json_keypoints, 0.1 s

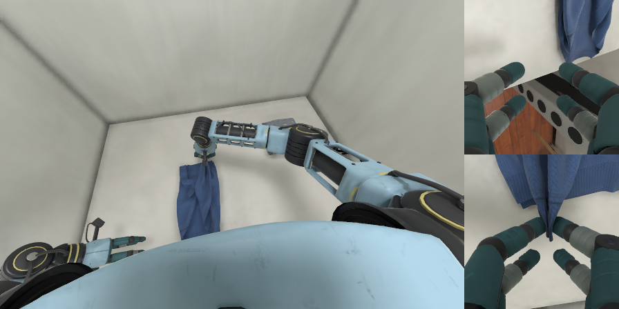R 490 33 870, 20 6 -98, 12 99 9, 0, tips 18 -2 131, 19 14 131, -19 20 131, -19 -9 131. L 165 291 900, 0 -61 -79, 1 -79 61, 30, tips 19 23 131, 19 -23 131, -19 -24 131, -19 24 131. Base. Camera 117 -11 1479, 49 -10 -87, -19 -98 0
{"right": {"points": [465.9, 25.8, 987.0, 488.9, 23.6, 868.9, 491.3, 43.4, 870.7], "thumb": [18.0, -1.6, 131.4], "index": [18.6, 14.5, 131.1], "middle": [-18.6, 19.8, 131.4], "ring": [-18.6, -9.5, 130.7]}, "left": {"points": [164.9, 364.8, 995.1, 165.5, 271.2, 915.9, 165.2, 311.0, 885.0], "thumb": [18.7, 23.3, 131.1], "index": [18.6, -23.3, 130.8], "middle": [-18.6, -23.5, 130.7], "ring": [-18.6, 23.5, 130.8]}, "base": [0.0, 0.0, 0.000]}

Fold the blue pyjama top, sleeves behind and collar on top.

{"right": {"points": [472.0, 29.0, 968.2, 496.0, 27.5, 850.3, 497.5, 47.4, 852.0], "thumb": [18.3, 28.5, 109.3], "index": [18.6, -31.1, 95.2], "middle": [-18.6, 19.9, 131.3], "ring": [-18.6, -9.7, 130.9]}, "left": {"points": [164.7, 364.9, 995.1, 165.3, 271.3, 915.9, 165.0, 310.9, 885.0], "thumb": [18.7, 23.7, 131.2], "index": [18.6, -23.1, 130.8], "ring": [-18.6, 24.2, 130.9]}}
